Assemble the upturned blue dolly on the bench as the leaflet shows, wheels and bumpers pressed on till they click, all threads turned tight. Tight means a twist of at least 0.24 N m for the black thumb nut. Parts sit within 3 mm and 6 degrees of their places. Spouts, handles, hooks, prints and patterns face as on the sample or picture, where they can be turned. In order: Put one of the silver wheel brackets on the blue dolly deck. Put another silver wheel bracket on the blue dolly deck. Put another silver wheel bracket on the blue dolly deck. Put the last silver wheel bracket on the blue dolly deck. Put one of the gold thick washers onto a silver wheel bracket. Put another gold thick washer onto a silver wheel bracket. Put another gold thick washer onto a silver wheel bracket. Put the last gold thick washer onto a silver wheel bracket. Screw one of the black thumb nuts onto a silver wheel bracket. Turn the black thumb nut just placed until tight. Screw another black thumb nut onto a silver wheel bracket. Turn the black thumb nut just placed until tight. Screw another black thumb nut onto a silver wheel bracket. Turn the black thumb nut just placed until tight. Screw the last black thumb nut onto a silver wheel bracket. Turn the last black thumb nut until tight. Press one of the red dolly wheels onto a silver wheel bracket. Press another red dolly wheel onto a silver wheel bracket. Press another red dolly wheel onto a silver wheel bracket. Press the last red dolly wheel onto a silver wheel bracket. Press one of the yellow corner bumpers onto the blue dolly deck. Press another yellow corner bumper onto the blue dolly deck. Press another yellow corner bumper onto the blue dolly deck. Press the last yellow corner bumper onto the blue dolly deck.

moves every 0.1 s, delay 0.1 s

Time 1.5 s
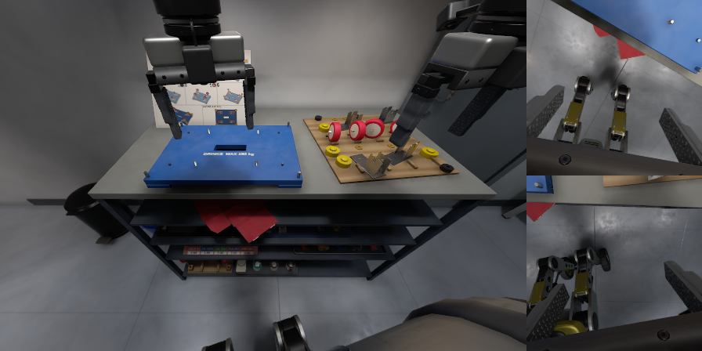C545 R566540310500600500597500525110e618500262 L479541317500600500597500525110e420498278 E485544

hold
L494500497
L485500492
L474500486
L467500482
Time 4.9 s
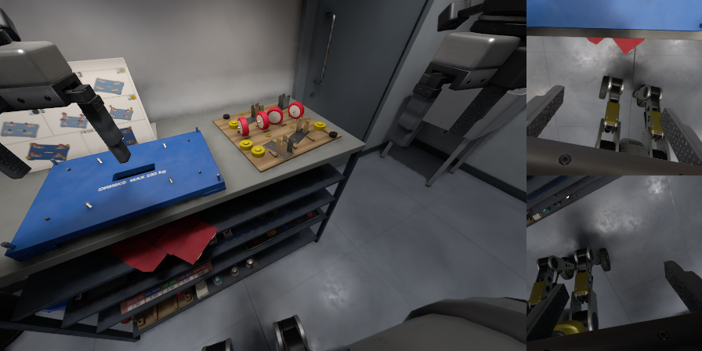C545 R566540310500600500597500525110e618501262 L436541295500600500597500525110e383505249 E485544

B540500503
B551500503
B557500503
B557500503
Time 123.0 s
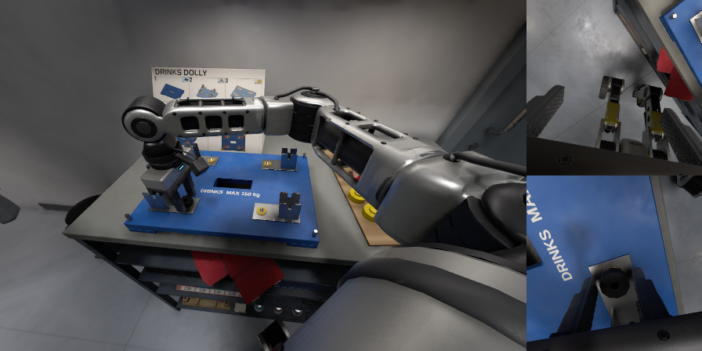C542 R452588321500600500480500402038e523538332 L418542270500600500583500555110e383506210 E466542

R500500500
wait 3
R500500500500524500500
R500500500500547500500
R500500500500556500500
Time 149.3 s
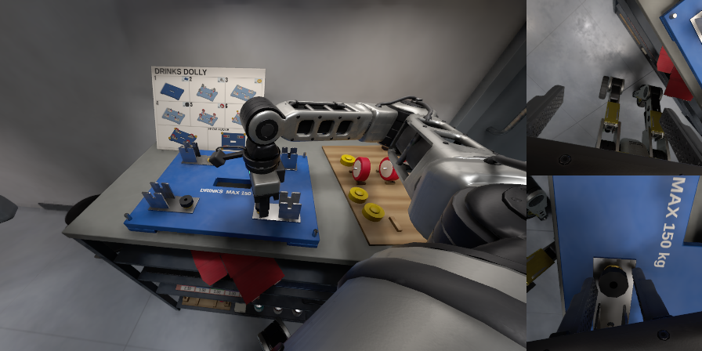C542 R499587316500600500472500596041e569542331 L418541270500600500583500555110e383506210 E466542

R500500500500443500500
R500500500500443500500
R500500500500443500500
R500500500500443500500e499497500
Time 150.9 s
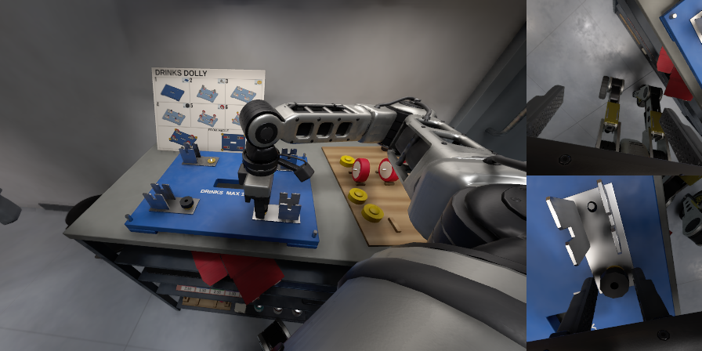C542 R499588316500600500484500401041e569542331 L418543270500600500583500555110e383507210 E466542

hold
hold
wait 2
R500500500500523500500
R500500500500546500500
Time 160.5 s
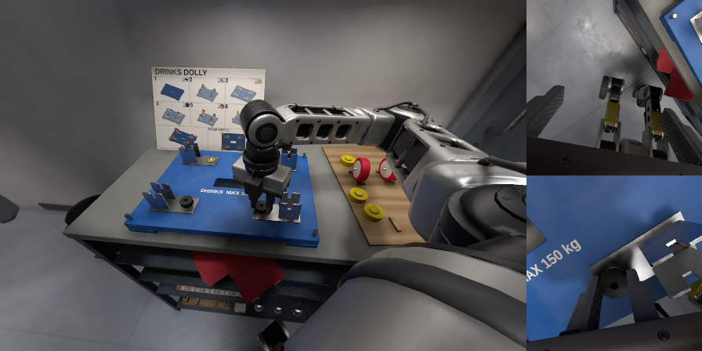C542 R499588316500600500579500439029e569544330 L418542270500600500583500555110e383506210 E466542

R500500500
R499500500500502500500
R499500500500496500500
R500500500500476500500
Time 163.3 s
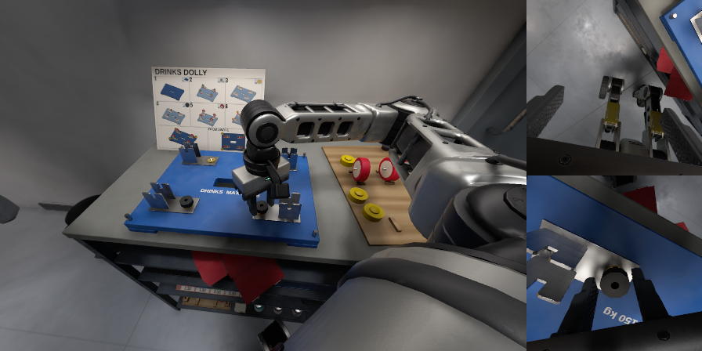C542 R499588316500600500430500428040e569541331 L418542270500600500583500555110e383506210 E466542

R500500500500448500500
R500500500500467500500
R500500500500487500500
R500500500
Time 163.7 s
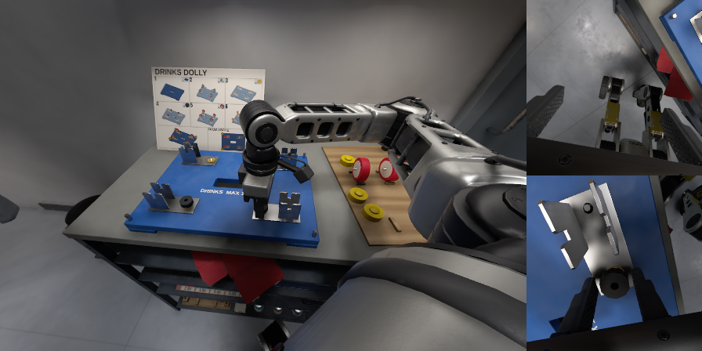C542 R499588316500600500482500402040e569542331 L418542270500600500583500555110e383506210 E466542

R500500500500500500460
hold
hold
hold
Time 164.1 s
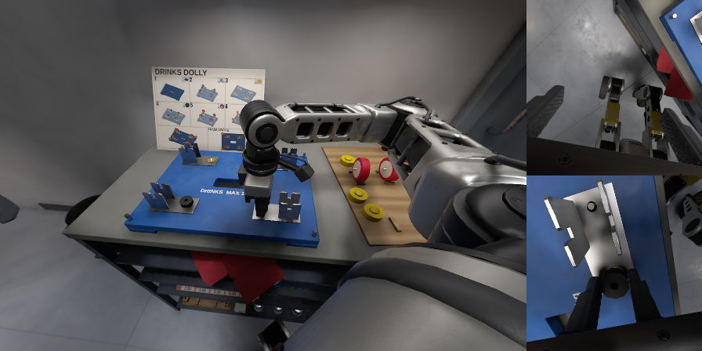C542 R499588316500600500484500401030e569542331 L418542270500600500583500555110e383506210 E466542

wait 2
R500500500500523500500
R500500500500547500500
R500500500500556500500e500498500
R500500501500556500500
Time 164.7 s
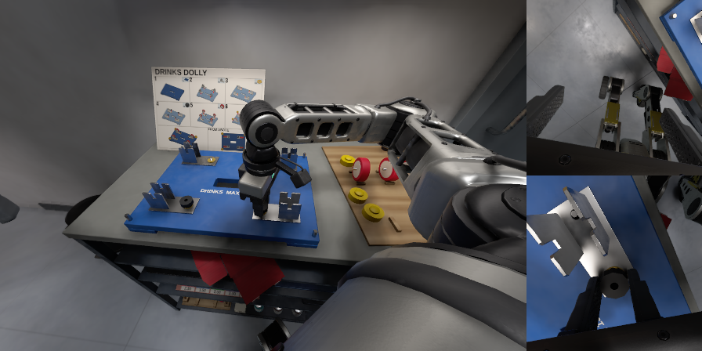C542 R499588316500600500453500412030e569542331 L418542270500600500583500555110e383506210 E466542

R500500501500557500500
R500500501500557500500
R500500501500557500500
R500500501500557500500
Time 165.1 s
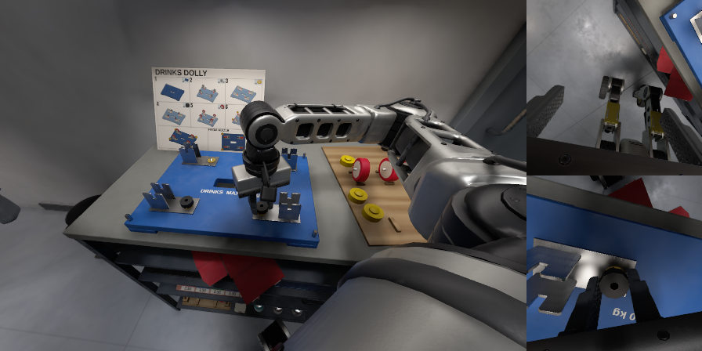C542 R499589316500600500401500485030e569543331 L418542270500600500583500555110e383507210 E466542

R500500501500557500500e500499500
R500500501500557500500
R501500501500557500500
R501500501500557500500
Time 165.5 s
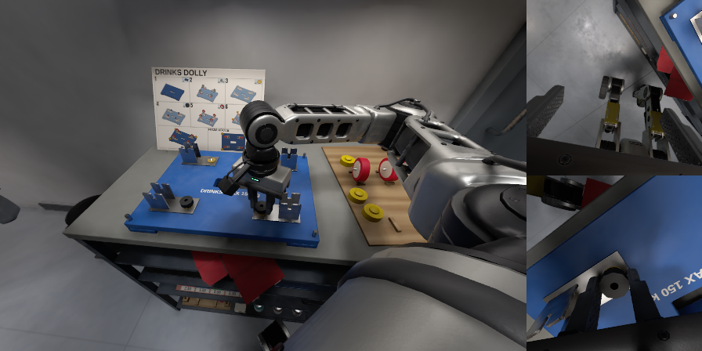C542 R499589316500600500416500554030e569542331 L418542270500600500583500555110e383507210 E466542

R501500501500557500500
R501500501500557499500e499500500
R501500501500557499500
R501500501500557500500
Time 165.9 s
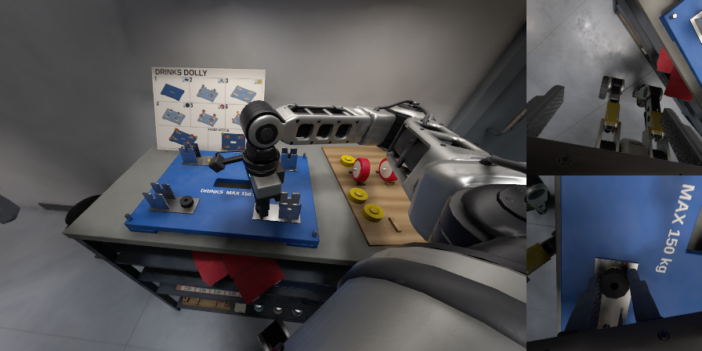C542 R499589316500600500494500600030e569544331 L418542270500600500583500555110e383507210 E466542

R501500501500557500500
R501500500500557499500e500499501
R501500500500557499500
R501500500500557500500
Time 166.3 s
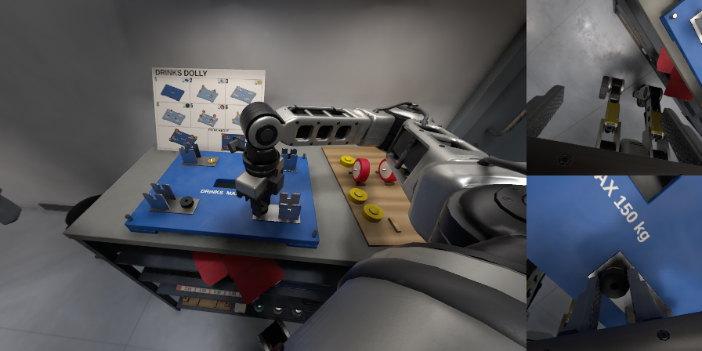C542 R499589316500600500562500578030e569544331 L418542270500600500583500555110e383507210 E466542

R501500500500557500500
R501500500500556500500
R501500500500556500500
R501500500500557500500e501498500
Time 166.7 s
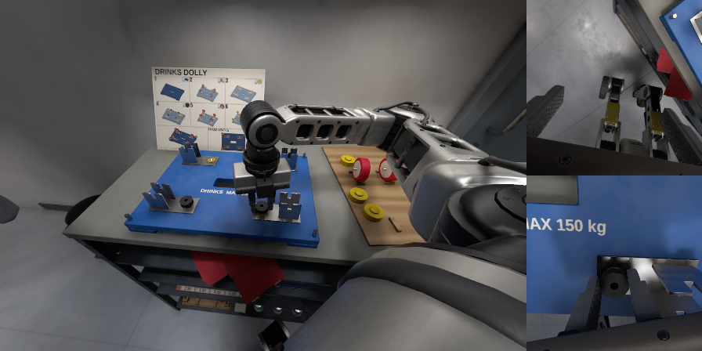C542 R499589316500600500600500507030e569544330 L418542270500600500583500555110e383506210 E466542

R501500500500557500500
R501500500500553500510
R500500500500534500500
hold
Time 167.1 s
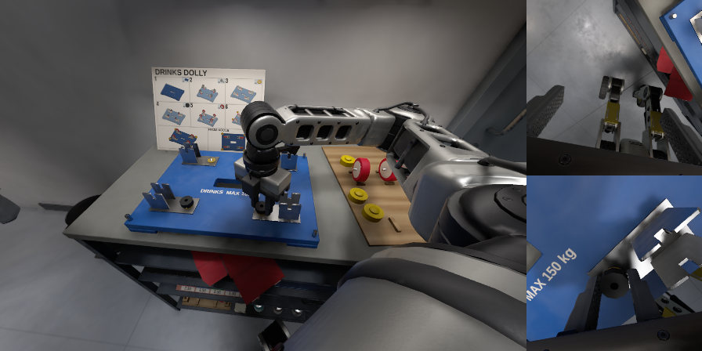C542 R499589316500600500569500427040e569544330 L418542270500600500583500555110e383507210 E466542

R500501500500502500500
R500500500500496500500
R500500500500477500500
R500500500500456500500
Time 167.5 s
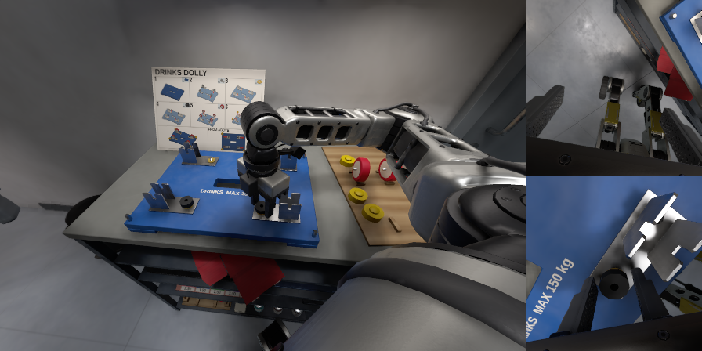C542 R499589316500600500569500428040e569545330 L418542270500600500583500555110e383507210 E466542

R500500500499445500500
R500500500499443500500
R500500500500443500500e500496501
R500500500500443500500
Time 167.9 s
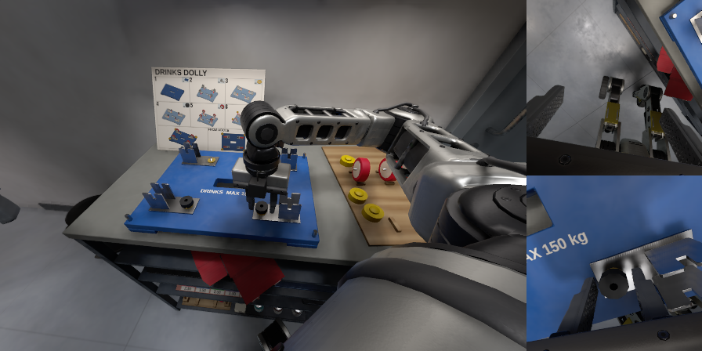C542 R499589316500600499599500488040e569545330 L418542270500600500583500555110e383507210 E466542

R500500500500443500500
R500500500500444500500
R500500500500444500500
R500500500500443500500
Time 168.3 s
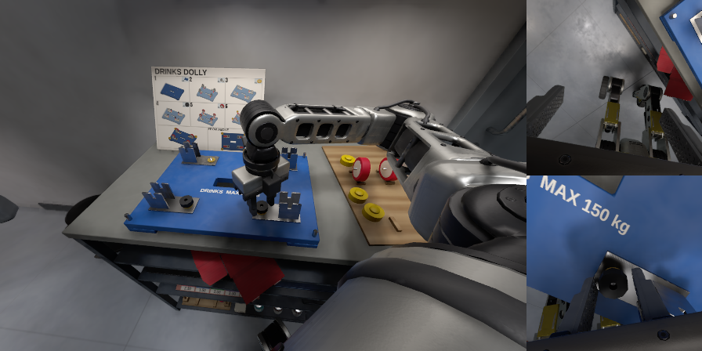C542 R499589316500600500576500565040e569543331 L418542270500600500583500555110e383506210 E466542

R500500500500443500500e500497500
R500500500500443500500
R500500500500443500500
R500500500500443500500
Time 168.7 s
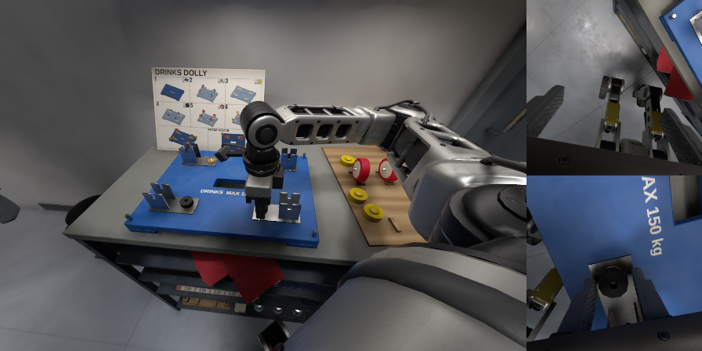C542 R499589316500600500492500600040e569543331 L418542270500600500583500555110e383507210 E466542

R500500500500444500500
R500500500500444500500
R500500500500443500500e499497500
R499500500500443500500
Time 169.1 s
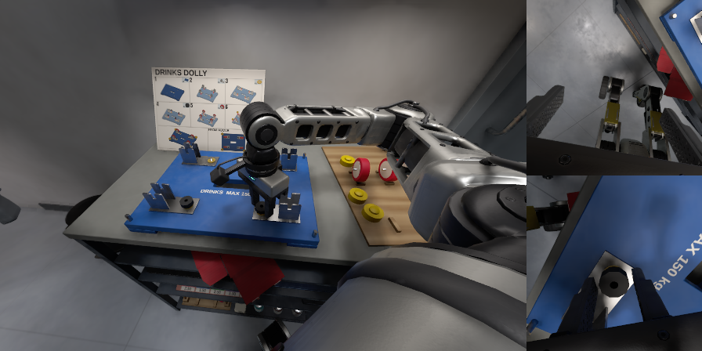C542 R499589316500600500428500569040e569543331 L418542270500600500583500555110e383507210 E466542

R500500500499443500500
R500500500499443500500
R500500500500444501500
R500500500500444501500
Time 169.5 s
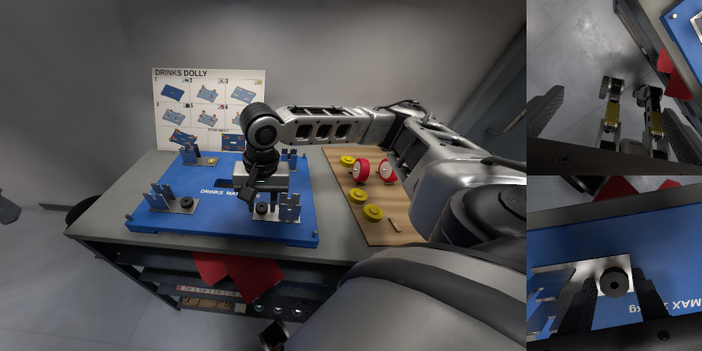C542 R499589316500600500402500483040e569543331 L418543270500600500583500555110e383507210 E466542

R500500500500443500500e500495501
R500500500500443500500
R500500500500443500500
R500500500500447500500
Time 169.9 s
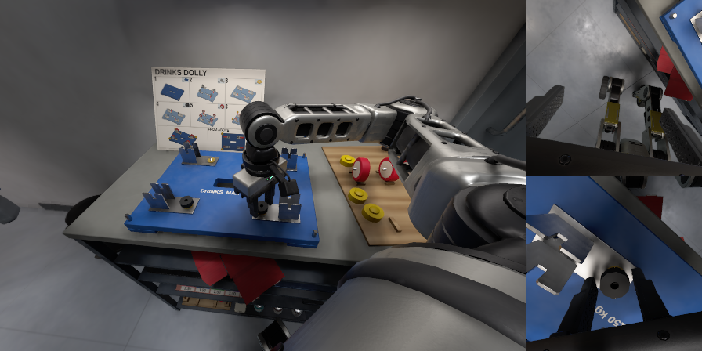C542 R499589316500600500447500415040e569541331 L418542270500600500583500555110e383506210 E466542

R500500500500466500500
hold
hold
R500500500500500500460
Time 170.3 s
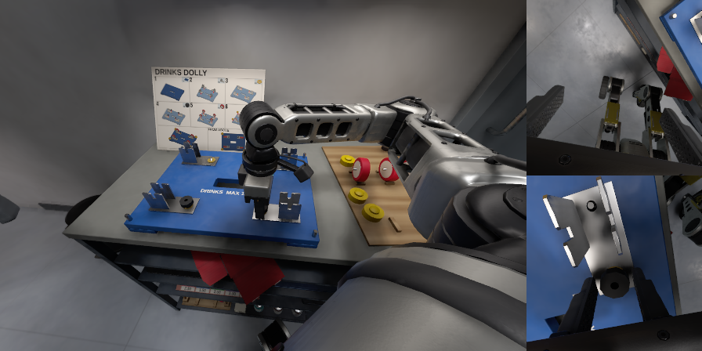C542 R499589316500600500484500401040e569541331 L418542270500600500583500555110e383506210 E466542

hold
hold
hold
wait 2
R500500500500522500500
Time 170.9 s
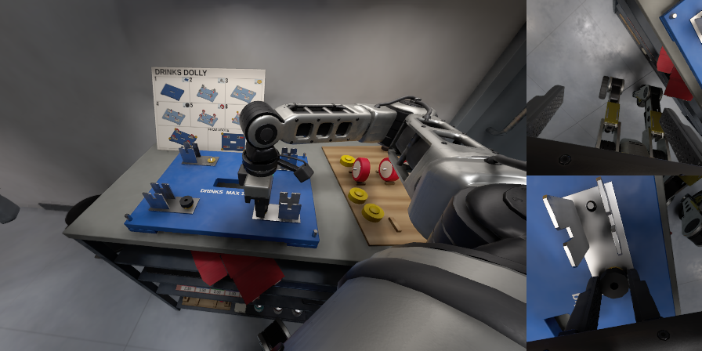C542 R499589316500600500485500401030e569542331 L418542270500600500583500555110e383506210 E466542

R500500500500544500500
R500500500500552500500
R500500500500552500500
R500500500500553500500e500498500
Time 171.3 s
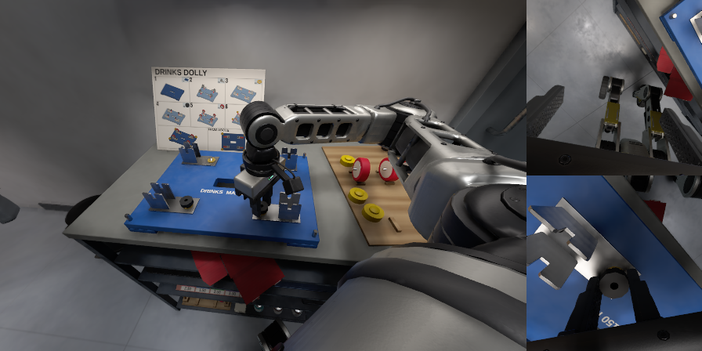C542 R499589316500600500425500434030e569542331 L418542270500600500583500555110e383506210 E466542

R500500501500553500500
R500500501500553499500
R500500501500553499500
R500500501500553499500
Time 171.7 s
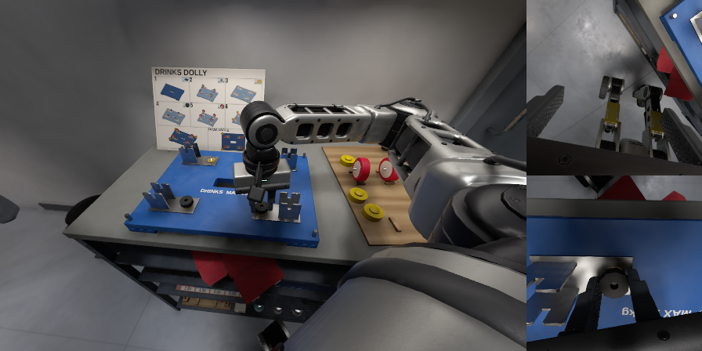C542 R499589316500600499400500496030e569542331 L418542270500600500583500555110e383506210 E466542

R500500501500553499500
R500500501500553499500
R500500501500553499500e499497501
R500500501500553499500
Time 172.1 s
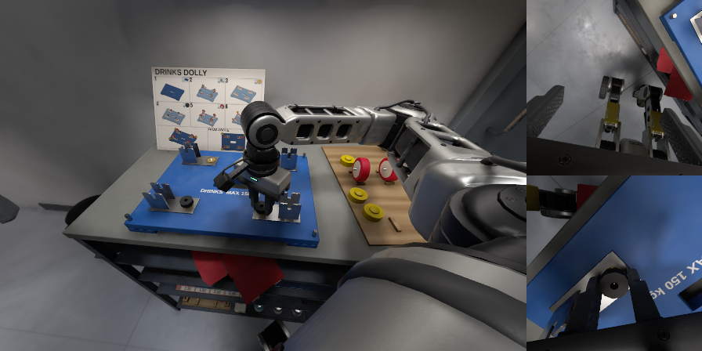C542 R499589316499600500426500567030e569543331 L418542270500600500583500555110e383506210 E466542

R501500501500553499500
R501500501500552499500
R501500501500552499500
R501500501499553499500
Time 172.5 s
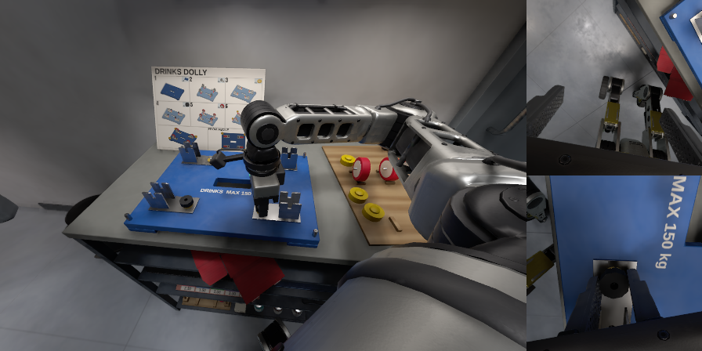C542 R499589316499600500493500600030e569542331 L418542270500600500583500555110e383506210 E466542

R501500501499553499500
R501500501499553499500
R501500501500551500500
R501500501500542500500e502497500
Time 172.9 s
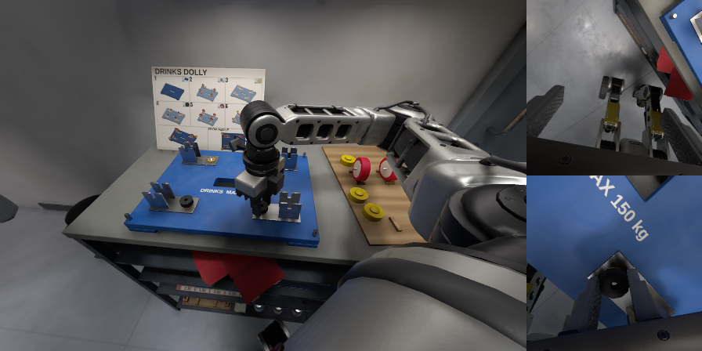C542 R499589316500600500571500570030e569544331 L418542270500600500583500555110e383506210 E466542

R501500501500533500500
R501500501500528500500
R501500500500526500500
R501500500500526500500
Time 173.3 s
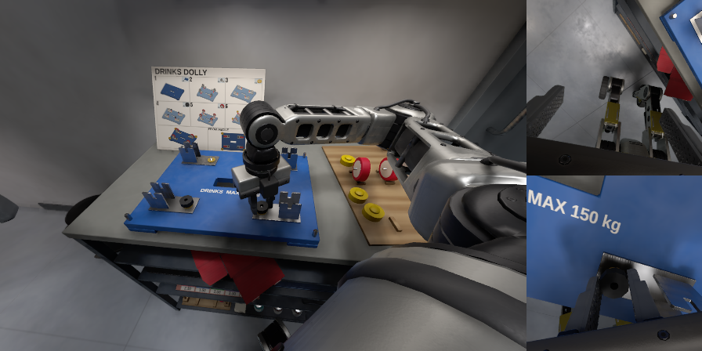C542 R499589316500600500593500538030e569543331 L418542270500600500583500555110e383506210 E466542

R501500500500526500500
R501500500500526500500
R501500500500526500500
R501500500500526500500
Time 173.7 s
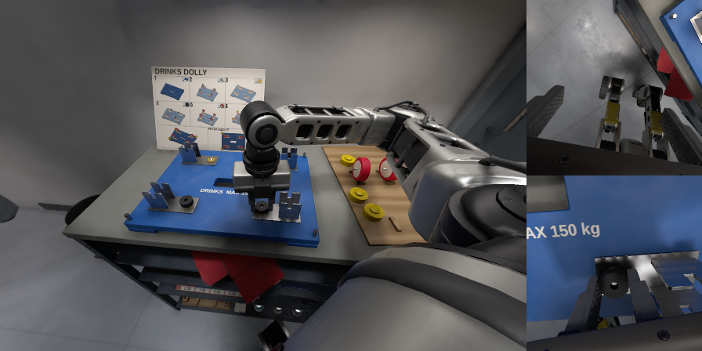C542 R499589316500600500600500496030e569544331 L418542270500600500583500555110e383506210 E466542

R501500500500527500500
R501500500500527500500
R501500500500526500500
R501500500500519500500
